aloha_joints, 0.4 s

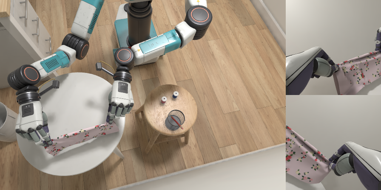R joints 62 32 20 78 50 -59 -31, 773 -493 763, 64 5 -76, 76 6 64, 0, tips 16 44 120, 24 56 121, 7 55 122, -8 29 64, -17 31 56. L joints 107 -9 -93 70 4 -60 111, 747 -279 764, 60 -44 -67, -76 -6 -64, 0, tips 23 -50 121, 16 -57 121, 7 -34 72, -8 -28 64, -17 -31 56. Torso joints 81. Camera 938 -232 1387, -38 12 -92, 23 97 3
[1.863, -0.149, -1.621, 1.219, 0.068, -1.050, 1.945, 0.00, 0.023, -0.050, 0.121, 0.016, -0.057, 0.121, 0.007, -0.034, 0.072, -0.008, -0.028, 0.064, -0.017, -0.031, 0.056, 1.089, 0.559, 0.345, 1.367, 0.879, -1.036, -0.543, 0.00, 0.016, 0.044, 0.120, 0.024, 0.056, 0.121, 0.007, 0.055, 0.122, -0.008, 0.029, 0.064, -0.017, 0.031, 0.056, 0.081]

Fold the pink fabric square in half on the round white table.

[1.863, -0.147, -1.620, 1.218, 0.070, -1.047, 1.943, 0.00, 0.020, -0.077, 0.103, 0.022, -0.027, 0.107, 0.007, -0.033, 0.070, -0.008, -0.029, 0.063, -0.017, -0.030, 0.058, 1.092, 0.557, 0.341, 1.365, 0.878, -1.035, -0.544, 0.00, 0.016, 0.052, 0.117, 0.023, 0.051, 0.120, 0.006, 0.051, 0.120, -0.008, 0.028, 0.063, -0.016, 0.030, 0.058, 0.081]
